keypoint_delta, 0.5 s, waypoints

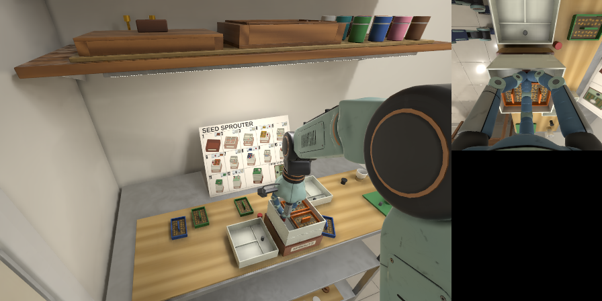R 185 526 434, 1 100 2, 22 -2 97, 1, tips 0 -8 148, 8 4 147, -6 3 147. Base. Head -16 34. Camera 662, 0 56 83, 100 0 0

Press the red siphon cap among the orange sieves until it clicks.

R500519502502501499499501491t500506496i491496495m508496495 B500500500
